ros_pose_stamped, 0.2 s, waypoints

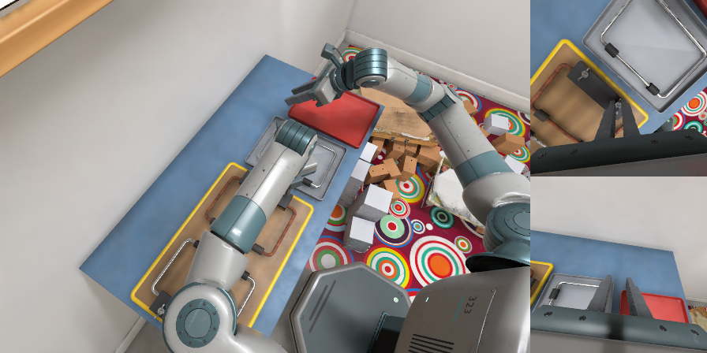R 667 -390 128, 67 3 -74, 4 -100 0, 34. L 537 -130 56, 0 0 -100, -58 -81 0, 13. Camera 442 141 735, 22 -38 -90, -84 -55 3
right_pose: {position: {x: 0.6672, y: -0.3904, z: 0.1283}, orientation: {x: -0.932, y: -0.020, z: -0.362, w: 0.009}}
right_gripper: {position: 0.0340}
left_pose: {position: {x: 0.5366, y: -0.1304, z: 0.0561}, orientation: {x: 0.952, y: -0.305, z: 0.001, w: 0.001}}
left_gripper: {position: 0.0130}

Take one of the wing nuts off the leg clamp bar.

right_pose: {position: {x: 0.6671, y: -0.3905, z: 0.1284}, orientation: {x: -0.932, y: -0.020, z: -0.362, w: 0.009}}
left_pose: {position: {x: 0.5364, y: -0.1303, z: 0.0581}, orientation: {x: 0.976, y: -0.217, z: 0.000, w: 0.001}}
left_gripper: {position: 0.0004}
